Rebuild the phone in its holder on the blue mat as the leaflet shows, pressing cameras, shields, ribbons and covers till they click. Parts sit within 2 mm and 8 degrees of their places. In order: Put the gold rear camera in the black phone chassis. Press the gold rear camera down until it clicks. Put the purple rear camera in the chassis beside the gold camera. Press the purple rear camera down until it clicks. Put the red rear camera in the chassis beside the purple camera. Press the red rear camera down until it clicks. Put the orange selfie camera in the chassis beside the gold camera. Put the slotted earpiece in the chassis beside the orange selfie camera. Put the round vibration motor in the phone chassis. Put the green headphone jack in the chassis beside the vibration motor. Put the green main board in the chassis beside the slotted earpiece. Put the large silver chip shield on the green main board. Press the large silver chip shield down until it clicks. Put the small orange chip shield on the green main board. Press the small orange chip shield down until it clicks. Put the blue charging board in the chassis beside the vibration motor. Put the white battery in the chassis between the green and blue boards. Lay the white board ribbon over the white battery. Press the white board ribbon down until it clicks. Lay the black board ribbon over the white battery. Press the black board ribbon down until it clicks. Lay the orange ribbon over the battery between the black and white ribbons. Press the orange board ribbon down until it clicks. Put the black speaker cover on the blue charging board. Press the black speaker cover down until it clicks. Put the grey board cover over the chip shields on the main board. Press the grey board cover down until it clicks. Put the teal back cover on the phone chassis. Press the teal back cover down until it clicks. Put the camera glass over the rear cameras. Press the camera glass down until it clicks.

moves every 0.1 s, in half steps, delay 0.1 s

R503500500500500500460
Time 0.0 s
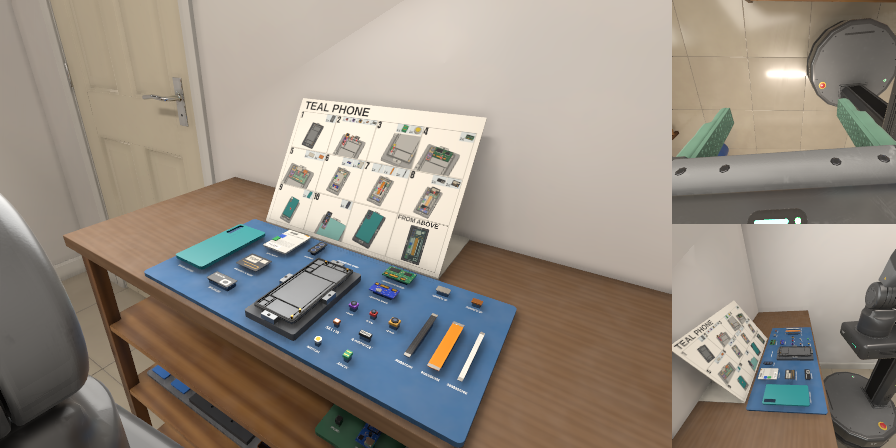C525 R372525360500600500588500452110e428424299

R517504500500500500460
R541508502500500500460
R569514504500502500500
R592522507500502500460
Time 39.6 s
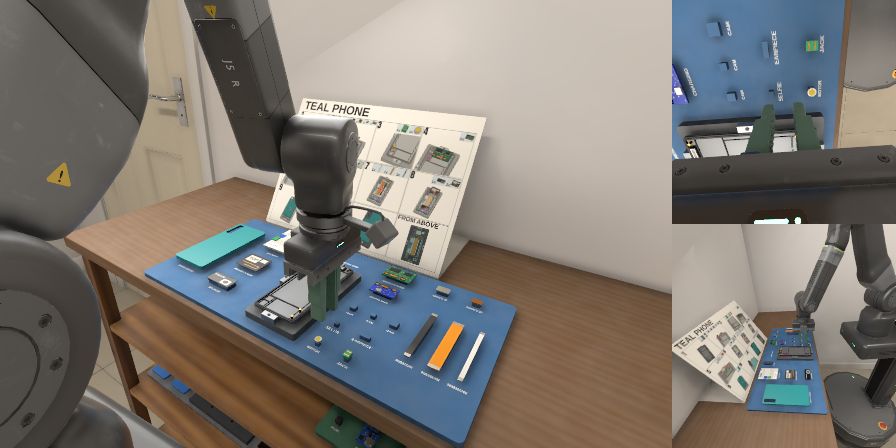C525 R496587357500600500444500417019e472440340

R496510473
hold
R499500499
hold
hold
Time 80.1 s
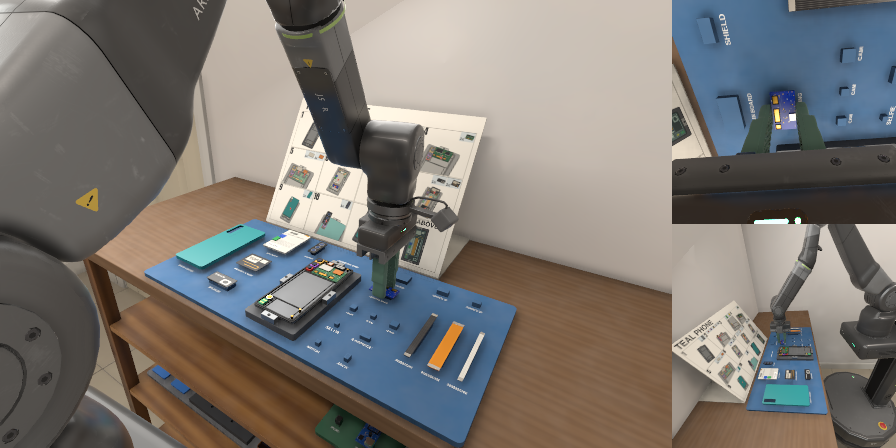C525 R520591381500600500444500417024e486452349

R500498497500500500494
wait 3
R500490500
R496478499
R479472490
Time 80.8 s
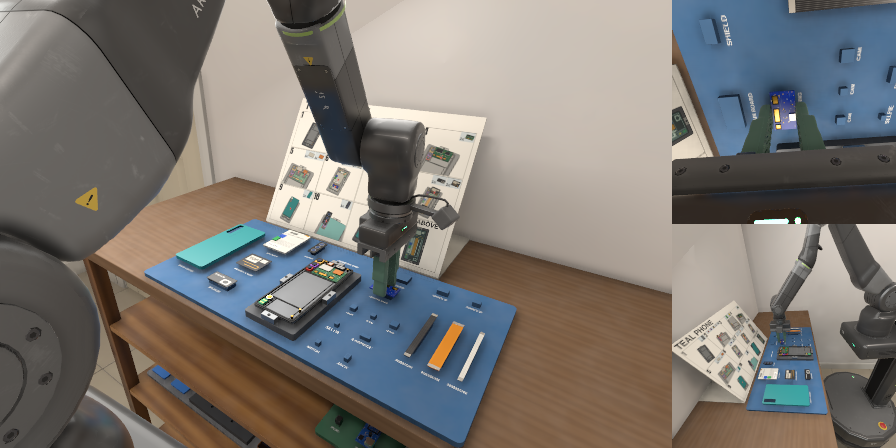C525 R520590381500600500444500417024e486452349

R455472480
R432480472499500501500
R417490464
R411496462499500501500
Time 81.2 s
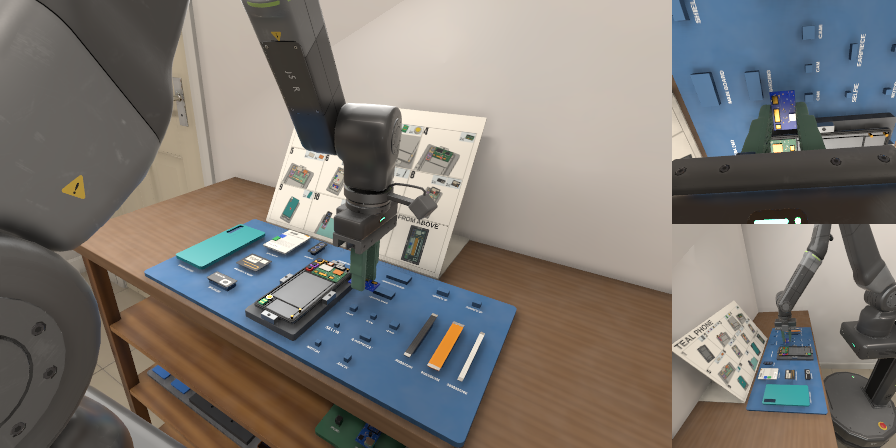C525 R509585376500600499444499417024e479446345

R411496462499500501500
R411498462497500503500
R412502463
R431502470
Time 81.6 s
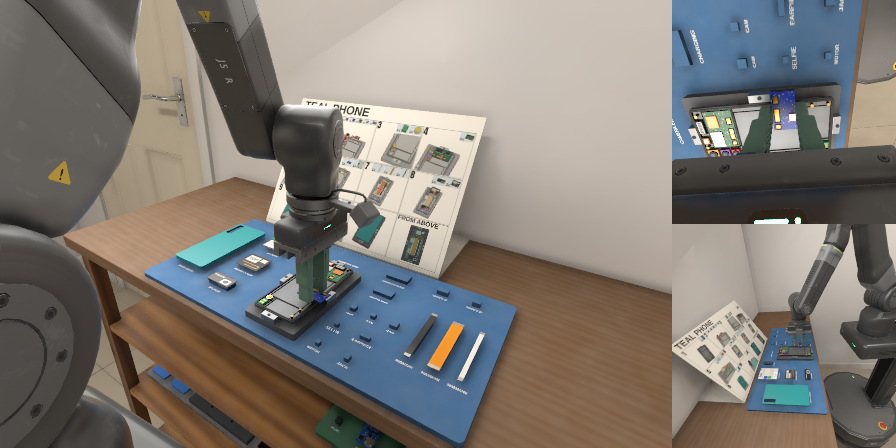C525 R489585368499600498444498417024e468441342

R453502479499500501500
R477500489
hold
hold
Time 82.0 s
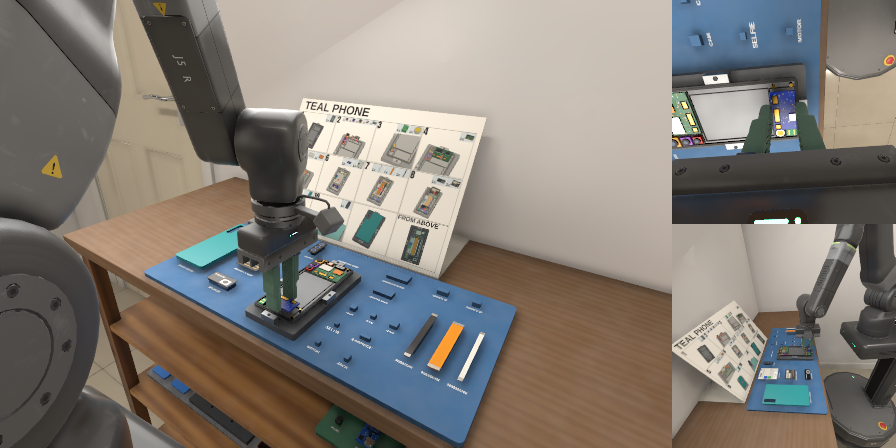C525 R480585364498600497444497417024e461440342

hold
R499506499
R497512500
R497510500
